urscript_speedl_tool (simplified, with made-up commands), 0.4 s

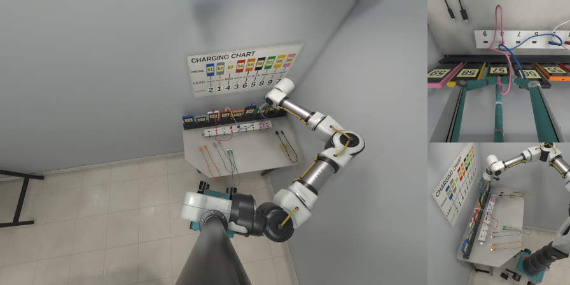R 333 922 619, -4 96 29, -93 -14 34, 6, tips 0 -10 199, 9 7 199, -7 4 198. Base. Camera 1079, 0 93 36, 100 0 0

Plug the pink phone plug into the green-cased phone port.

speedl(in_tool([0.000, 0.003, -0.002, -0.09, -0.14, 0.01]), a=5)
rq_move(255)
set_thumb([0.000, 0.000, 0.000])
set_index([0.000, 0.000, 0.000])
set_middle([0.000, 0.000, 0.000])
set_base([0.000, 0.000, 0.000])
